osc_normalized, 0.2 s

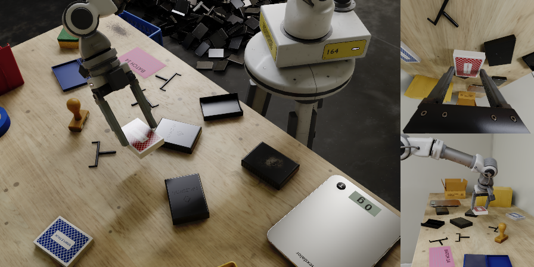R 418 -494 89, 48 31 -82, -58 81 -3, 62. Camera 1030 -426 725, -67 7 -74, 14 99 -4

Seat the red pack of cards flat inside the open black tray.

[-0.099, 0.144, 0.020, -0.005, -0.008, 0.215, -0.46]
